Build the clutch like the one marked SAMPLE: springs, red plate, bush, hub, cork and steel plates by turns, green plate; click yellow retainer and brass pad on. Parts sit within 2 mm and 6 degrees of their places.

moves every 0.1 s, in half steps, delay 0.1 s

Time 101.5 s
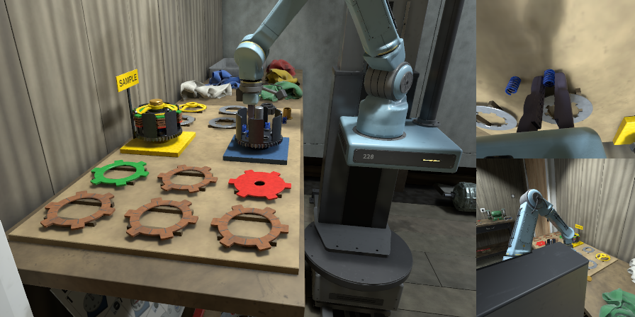C523 R509578494500600500483500401013e565468484

hold
R500500500500500500497
hold
hold
R500486500
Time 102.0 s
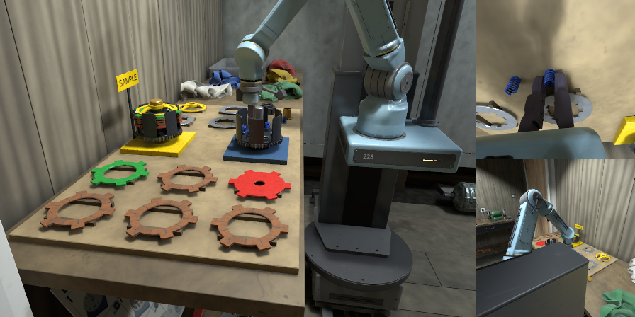C523 R509578494500600500483500401013e565468484

R500470500
R501450494
R502438482
R508432459
R514436436
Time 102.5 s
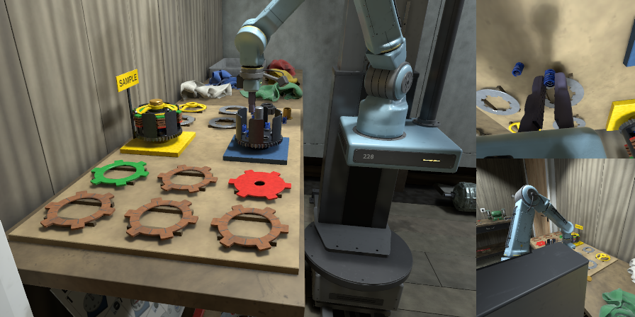C523 R510566491500600500483500401013e571464485

R520448414
R523460401
R524466397
R525466395500498498500
R525466395
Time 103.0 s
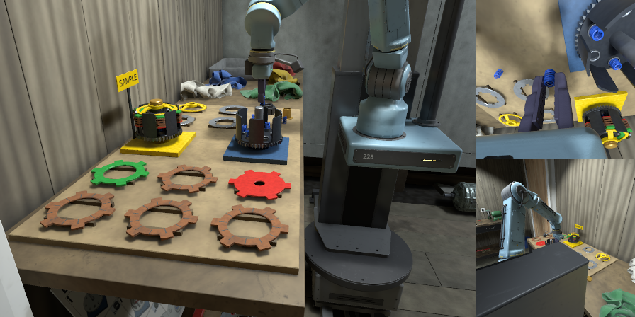C523 R516554467500600501483501401013e584461480

R521470400
R519482418
R513496439
R507516463
R502532482
